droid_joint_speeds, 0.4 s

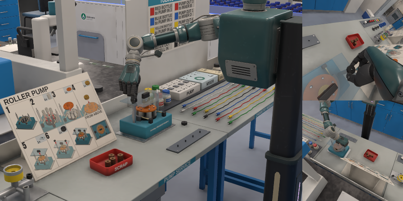R joints 78 27 -93 71 119 -69 -80, 545 -15 162, -1 -2 -100, -42 91 -2, 10, tips 14 30 124, 15 65 125, 6 43 68, -10 40 60, -21 40 55. Torso joints 789. Base. Camera -528 1342 768, 56 -76 -33, -81 -59 0

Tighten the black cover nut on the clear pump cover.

[0.34, 0.32, -0.56, 0.75, -0.69, 1.19, 2.07, 1.00, 0.001, 0.008, -0.003, 0.002, -0.008, -0.002, 0.000, 0.003, -0.007, 0.000, 0.002, -0.003, -0.001, 0.003, -0.008, -0.001, 0.000, 0.000, 0.000]
